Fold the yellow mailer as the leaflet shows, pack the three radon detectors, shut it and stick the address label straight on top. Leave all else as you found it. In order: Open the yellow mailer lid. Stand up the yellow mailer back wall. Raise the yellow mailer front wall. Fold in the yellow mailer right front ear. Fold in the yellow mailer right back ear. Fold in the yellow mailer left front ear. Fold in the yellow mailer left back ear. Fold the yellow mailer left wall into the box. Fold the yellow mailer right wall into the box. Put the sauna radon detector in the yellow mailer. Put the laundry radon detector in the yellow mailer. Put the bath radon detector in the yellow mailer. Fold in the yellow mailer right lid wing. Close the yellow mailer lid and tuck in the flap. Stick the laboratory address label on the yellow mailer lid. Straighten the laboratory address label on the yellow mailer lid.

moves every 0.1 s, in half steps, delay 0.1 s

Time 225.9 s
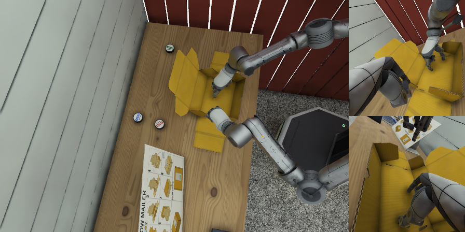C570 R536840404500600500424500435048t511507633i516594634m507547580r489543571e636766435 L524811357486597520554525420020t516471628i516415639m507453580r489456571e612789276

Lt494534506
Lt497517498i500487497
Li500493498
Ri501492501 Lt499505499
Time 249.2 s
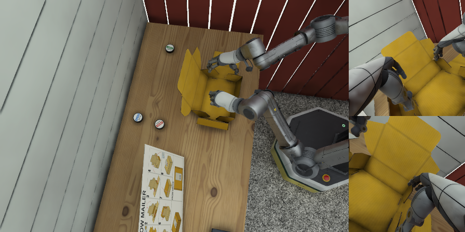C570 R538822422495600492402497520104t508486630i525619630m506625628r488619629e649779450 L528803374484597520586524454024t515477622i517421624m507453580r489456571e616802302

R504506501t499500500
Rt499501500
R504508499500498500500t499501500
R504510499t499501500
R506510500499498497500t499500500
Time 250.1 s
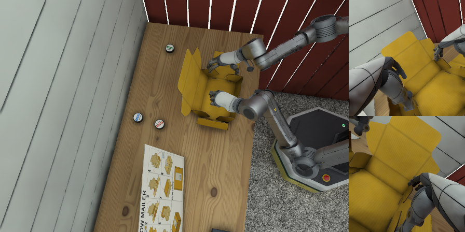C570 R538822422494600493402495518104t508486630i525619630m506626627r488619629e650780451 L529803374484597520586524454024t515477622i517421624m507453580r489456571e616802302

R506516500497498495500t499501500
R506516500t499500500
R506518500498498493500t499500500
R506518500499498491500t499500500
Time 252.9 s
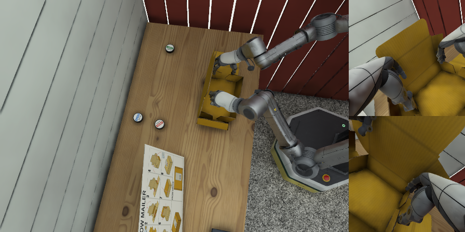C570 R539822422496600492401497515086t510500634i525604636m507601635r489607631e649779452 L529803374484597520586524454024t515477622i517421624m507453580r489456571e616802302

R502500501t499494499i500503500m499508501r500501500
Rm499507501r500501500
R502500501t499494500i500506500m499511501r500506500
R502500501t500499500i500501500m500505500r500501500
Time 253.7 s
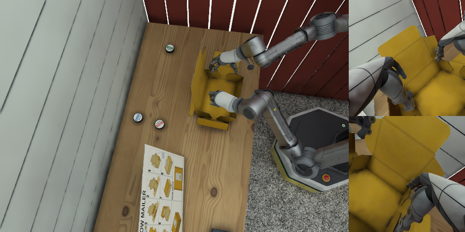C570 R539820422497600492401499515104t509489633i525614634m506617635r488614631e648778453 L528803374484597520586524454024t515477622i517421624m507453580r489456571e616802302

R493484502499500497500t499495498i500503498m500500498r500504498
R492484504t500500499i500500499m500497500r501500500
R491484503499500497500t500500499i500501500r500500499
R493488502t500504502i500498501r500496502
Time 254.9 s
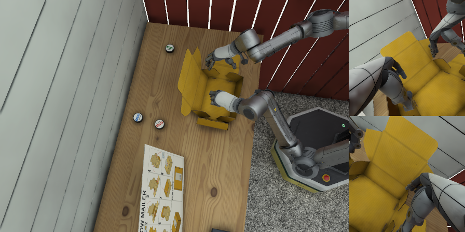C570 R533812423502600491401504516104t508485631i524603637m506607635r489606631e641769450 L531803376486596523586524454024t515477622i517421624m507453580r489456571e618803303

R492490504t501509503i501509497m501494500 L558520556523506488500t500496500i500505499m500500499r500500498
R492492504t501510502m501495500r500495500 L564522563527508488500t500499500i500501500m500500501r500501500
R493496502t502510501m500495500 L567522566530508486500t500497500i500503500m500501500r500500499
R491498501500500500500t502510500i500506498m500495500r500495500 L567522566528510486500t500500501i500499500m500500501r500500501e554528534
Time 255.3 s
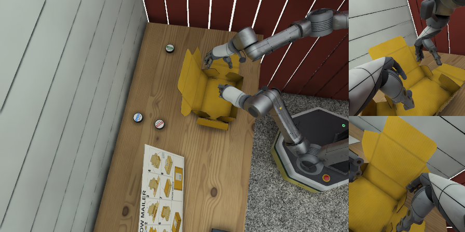C570 R531810424504599490401505516090t510497634i525607637m507600635r489600631e639767449 L543807390496591541585524454020t516475622i517424623m507453580r489457571e627809308

R491502503t500502500i500504499m500499500r500501500 L567524566528510486500i500499500e553524530
R491504503t500504501i500499500m500497500r500499500 L561530564527508488500i500499501e544518512
R491508503t500502500i500502499m500497500r500497500 L556544556523506488500e533512488
R491508501t501506500i500498499m500495500r500495500 L542554541518506491500t500500499e522508478
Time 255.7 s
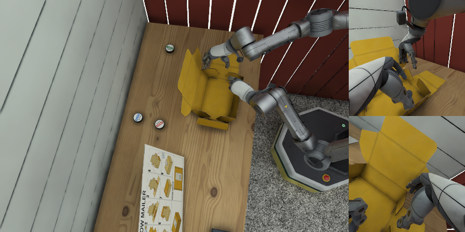C570 R528811424504599490401505516083t511503634i525607636m507596635r489598631e637765447 L556814404507582556585525453020t515475623i517424624m507453580r489457571e636813311

R491508501t501508499i500495499m500495500r500494500 L524556518510504495500e516504482
R493506502t501503500i500492500m500496500r500495500 L508546502
Rt501503500i500491500 L503524499
Rt500502500i500490500
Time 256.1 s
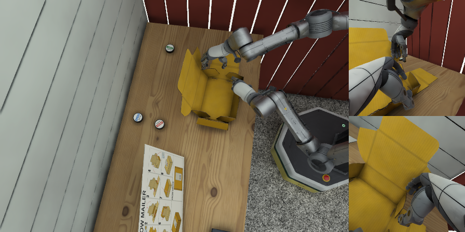C570 R527812425504599490401505516071t512509634i525599636m507591635r489591631e636763445 L559823406510580560585525453020t516475622i517424624m507453580r489457571e639813308

R502500501t500501500i500501500
Rt500507500i500499500m500498500
Rt500501500i500497500m500499500
Ri500496500
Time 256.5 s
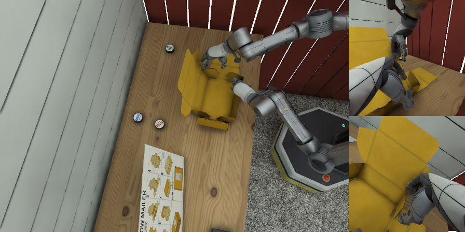C570 R526813425504599490401505516063t512513634i525595636m507590635r489591631e636763445 L559823406510580560585525453020t516475622i517424624m507453580r489457571e639813308

Ri500495500m500501500
R503498499i500497500
hold
hold
R503500499
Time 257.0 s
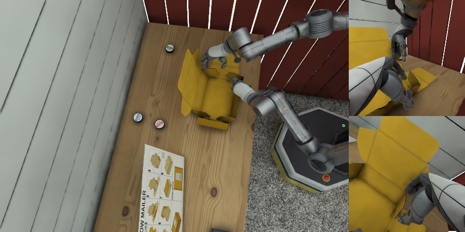C570 R526812424504599490401505516063t512511634i525591636m507591635r489591631e636763445 L559823406510580560585525453020t516475622i517424624m507453580r489457571e639813308

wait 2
R509512499501500498500
R515524499 L502502501
R513528498 L499522502
R508522501 L495542503
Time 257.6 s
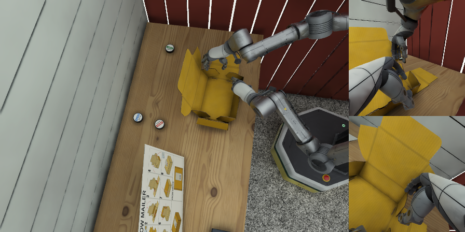C570 R528816424505599490401506516063t512511634i525591636m507591635r489591631e638766445 L559823406509580560585525453020t516475622i517424624m507453580r489457571e640813308

R504520499498500499500 L491540503
R503518499 L489522503
R503512499 L493508502
L497502501
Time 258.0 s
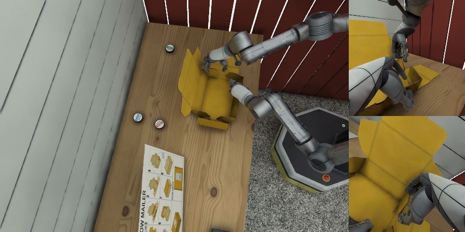C570 R528819424504599490401506516063t512511634i525591636m506590634r489591631e638767444 L557830407510580560585525453020t516475622i517424624m507453580r489457571e639813309

hold
Rm500502502
hold
R508508502499504497500 L500498500
R510508503499508497500m500503502 L497498501
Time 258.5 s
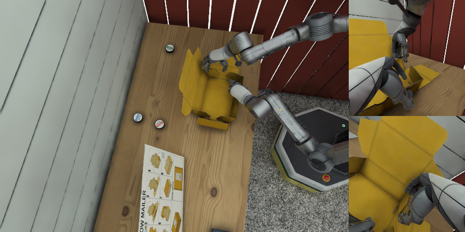C570 R528819424504599490401505516063t512511634i525591636m506589634r489591631e638767444 L557830407509580560585525453020t516475622i517424624m507453580r489457571e639813309

R514510502m500503502 L493498502
R517510499499502496500 L493496502
R520510496 L493496502t500499500
R518510495 L493496502
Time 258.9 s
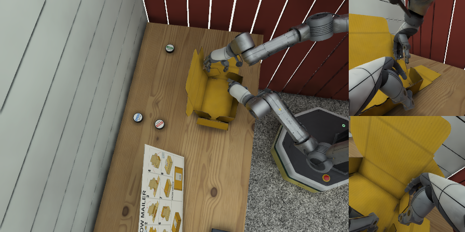C570 R531820424504599490402506519063t512511634i525591636m506591635r489591631e640769446 L555829407510580560585525453021t515475622i517424624m507453580r489457571e637813310

R518510497 L493498502
R518512497 L493496502
R520514498497500495500 L491496501
R520514498 L491498501t500498501
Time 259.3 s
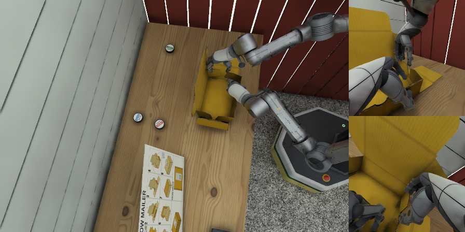C570 R534820423504599490402506519064t512511634i525591636m506592636r489591631e642772447 L554828408509580560585525453021t515475622i517424624m507453580r489457571e635812310

R520514498 L491498501
R518516497e504504508 L493498502
R518516497m500499501 L493498502
R518516497498500493500 L492500504t500498499
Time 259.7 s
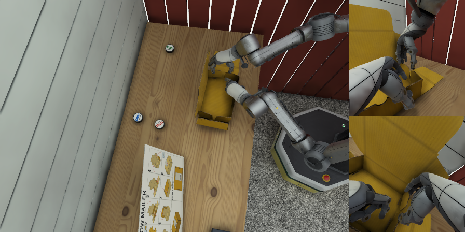C570 R537821422504599490402506519064t512511634i525591636m507593636r489591631e644774449 L552828408509580560585525453020t515475623i517424624m507453580r489457571e634811310

R515516499m500498501 L495500503
R513516500
Rm499497500
hold
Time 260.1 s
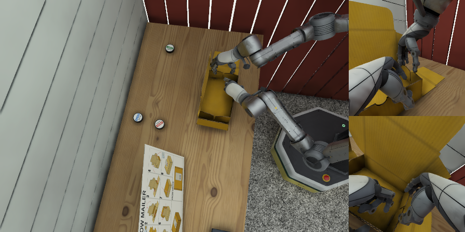C570 R539821422504599490402506519065t512511634i525591636m507594636r489591631e645775450 L551828408510580560585525453020t515475623i517424624m507453580r489457571e633811311

R506514500m499496500
hold
Lt501498499
Rm500501502
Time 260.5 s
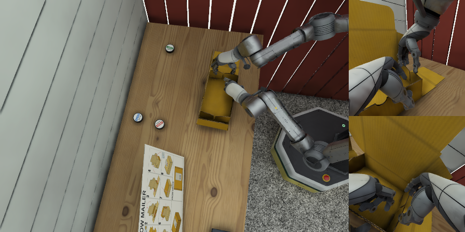C570 R539822422505599490402507519062t512511634i525591636m506588634r489591631e645775450 L551828408509580560585525453020t515475623i517424624m507453580r489457571e633811311

Rm500503502
R504510501501500498500m500504502
R506518500502498507500m500505502 L500500500
R509522499503498516500
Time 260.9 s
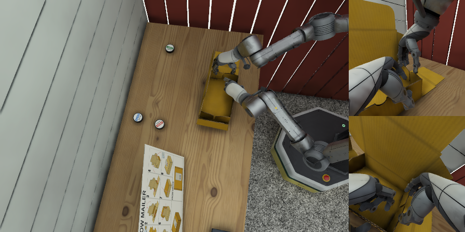C570 R539822422504599490402506519061t512511634i525591636m506587634r489591631e646776450 L551828408509580560585525453020t516474622i517424624m507453580r489457571e633811311

R509522499503498511500m501507503
Rm501508502 Lt500499500
Rt499495501 Lt500501501
Rt499494501m500508502
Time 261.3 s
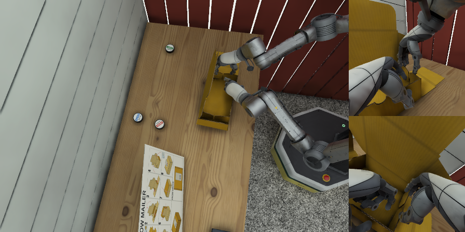C570 R539822422498600492402499517058t513515633i525591636m507588635r489591631e649778451 L551828408509580560585525453018t516473622i517424624m507453580r489457571e633811311

Rt499493501
Rm500509501 L503494499t500501500
Rt499492500 L509482497
Rt499491500 L509462492498500499500
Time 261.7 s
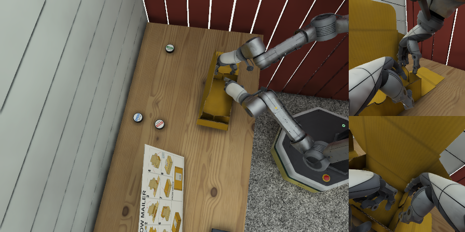C570 R539822422498600492402499517059t513515634i525591636m507589636r489591631e648778451 L551827408509580560585525453019t516474622i517424624m507453580r489457571e634811310

Rt498490500m499509501 L500440487495500503500
L481432475490498505500t500501500
Rt498489500m499509501 L460442454482494509500
Rt498488500m500510501 L448456439475492511500t500501500i500499500
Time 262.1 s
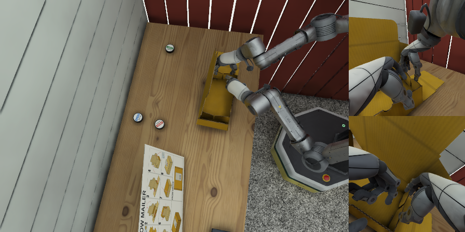C570 R539822421498600492402499517059t513515634i525591636m506590635r489591631e648778451 L550815404506583556585525453020t515475622i517424624m507453580r489457571e628809308

L444462434472492514500
Rt498487500 L442464433472492514500t500501500i500498500
Rt498487499 L442464433472492514500
Rt498487499 L445466436473492512500t500502500
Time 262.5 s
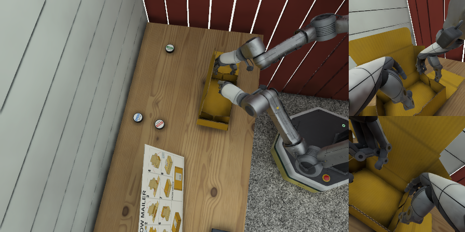C570 R539822421498600492402499517062t512513634i525591636m506591635r489591631e648778451 L537807389495592539585524453022t515476622i517422624m507453580r489457571e618803302

L449468442475492511500
Rt499492500m500505502 L458474453480492510500
Rt500503501i500497500m500500501 L467482464484494510500
Rt500510500i500494500m500497500 L480490479490498505500
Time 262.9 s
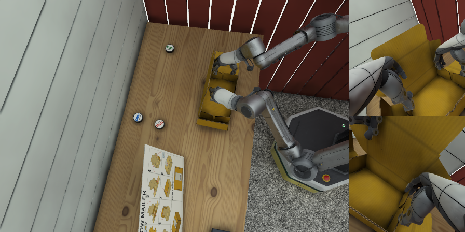C570 R539822421498600492402499517063t512511634i525591636m506591635r489591631e648778451 L527801377486596523586524454024t515477622i517422624m507453580r489457571e611798298

Rt500512500i500493500m500497500
Rt500507500i500497500m500498500
Rt500503500i500501500m500499500 Li499499499
Rt499500500i500503500m500501500 L500502500
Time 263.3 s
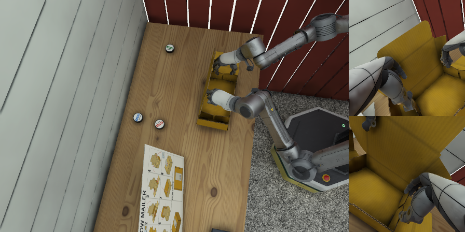C570 R540822421499600492402500517054t513516634i525584636m506588635r489591631e648778451 L525800375484597520586524454024t515477622i517422624m507453580r489457571e610797298

Rt499499500i500503500
Rt499499500i500503500
Rt499498500m500502501 L498502499
Ri500502500
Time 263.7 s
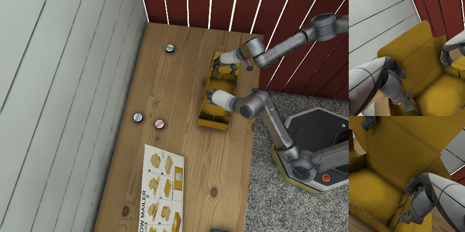C570 R539823421499600492402500517057t513515633i525588636m506588634r489591631e648778451 L525800375484597520586524454024t515477622i517421623m507453580r489457571e610797298

Rt499498501
Li500500501
Rt499497501
L497500503
L481498513501498504500
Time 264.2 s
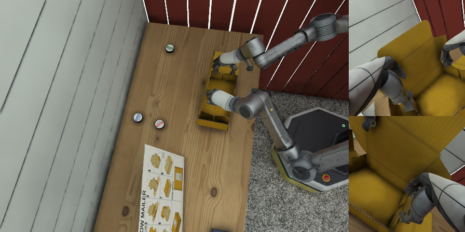C570 R539822421499600492402500517057t513515634i525589636m506588634r489591631e648778451 L525800375484597520586524454024t515477622i517421624m507453580r489457571e610796298

L461494523503500509500
L450496526508500515500i500500499
Ri500501500 L446498525511500518500
L445508520512500523500
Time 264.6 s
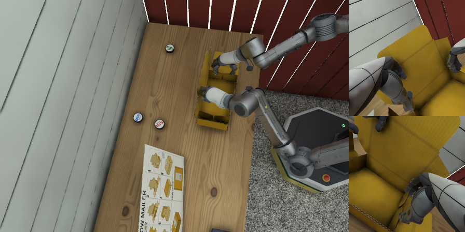C570 R539822421498600492402500517058t513515634i525590636m506589634r489591631e648778451 L513799380474593525582535456024t515477622i517422623m507453580r489457571e608796303

L444514518514500528500
L448520513513500525500
L462516509509500518500
L501500498500498500500i500498501
